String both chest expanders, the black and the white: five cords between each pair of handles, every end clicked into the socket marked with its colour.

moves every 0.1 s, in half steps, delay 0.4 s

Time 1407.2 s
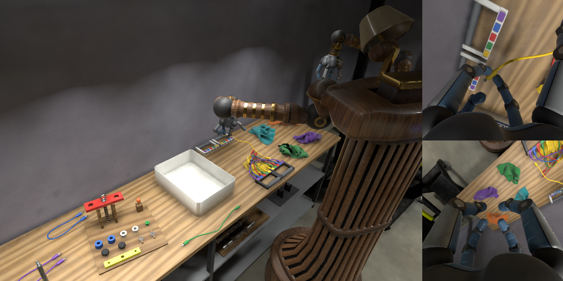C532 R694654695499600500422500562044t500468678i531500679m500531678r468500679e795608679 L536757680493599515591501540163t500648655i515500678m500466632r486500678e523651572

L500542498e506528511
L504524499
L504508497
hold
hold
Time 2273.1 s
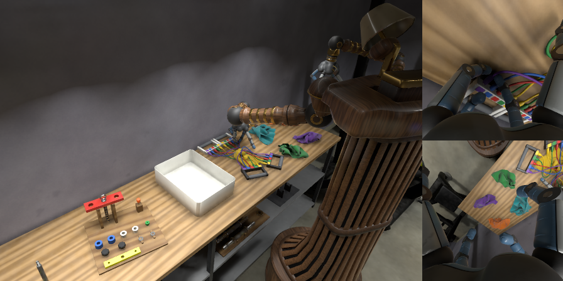C532 R686660680500600500431500572163t500352655i580500679m500535632r420500679e788612686 L565781703495600496570501429163t500648655i517500679m500466632r484502679e545679608

Lr501499499
Lr499501500
Lr497503501
Lr497503501
Lr499501501
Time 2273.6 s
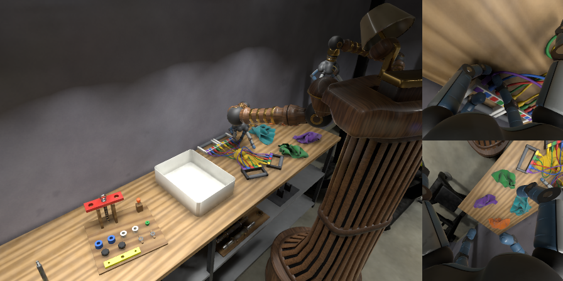C532 R686660680500600500431500572163t500352655i580500679m500535632r420500679e788612686 L565781703495600496570501429163t500648655i517500679m500466632r487499678e545679608

L501498496502500498500
hold
Lr500499500
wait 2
Li490500497r509500497
hold
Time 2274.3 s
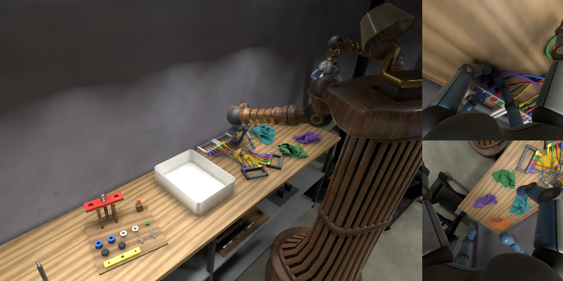C532 R686660680500600500431500572163t500352655i580500679m500535632r420500679e788612686 L565781702496600497570500429163t500648655i517500679m500466632r485501679e544679607

Li490500497r508500497
hold
hold
hold
hold
hold
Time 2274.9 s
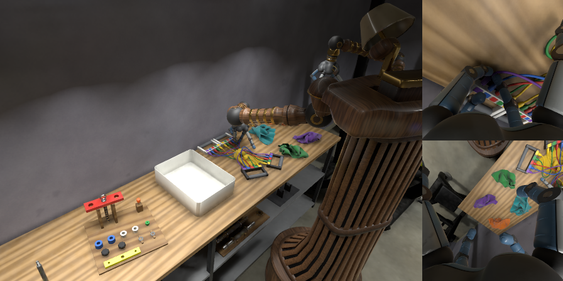C532 R686660680500600500431500572163t500352655i580500679m500535632r420500679e788612686 L565781702497600497570500429163t500648655i512500679m500466632r489500679e544679607

hold
L498498502
L497500505
L495500505498500502500r509499495
L493498505r514496492
Li489496494r515494491
Li485493491r516491490
Li484490490r516488489
Li483488489
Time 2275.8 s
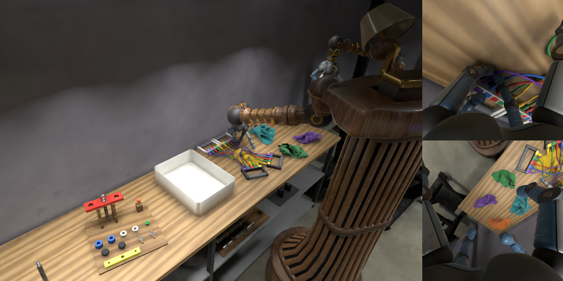C532 R686660680500600500431500572163t500352655i580500679m500535632r420500679e788612686 L565782703496600496570500429163t500648655i512503679m500466632r489503679e545679608

Li483492490r516492490
Li483497490r516497490
Li483498490r516498490
Li484497490
hold
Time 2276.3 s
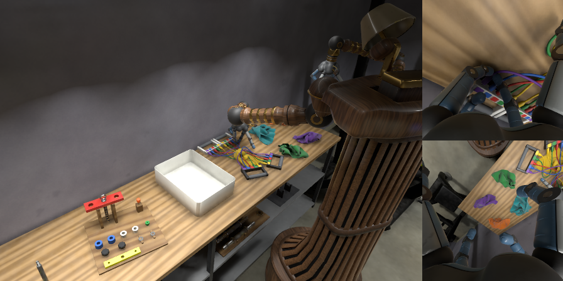C532 R686660680500600500430500572163t500352655i580500679m500535632r420500679e788612686 L565782703496600496570499429163t500648655i511501678m500466632r489501678e545679609

hold
hold
Lr515496491
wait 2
L490498503
L487498506
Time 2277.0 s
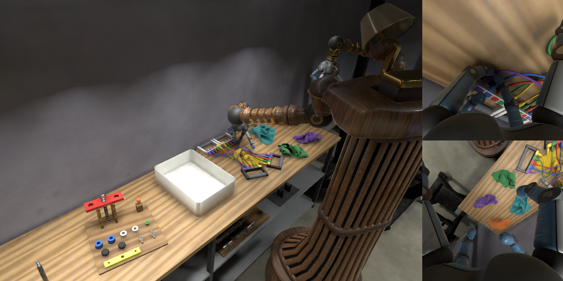C532 R686660680500600500431500572163t500352655i580500679m500535632r420500679e788612686 L564782703496600496570500429163t500648655i511503678m500466632r489503678e545679609

L487496510
L488496512r515495491
L486498512i484491490
L483498511
L485498510i485488491r514491492
Li484490490r516492491
hold
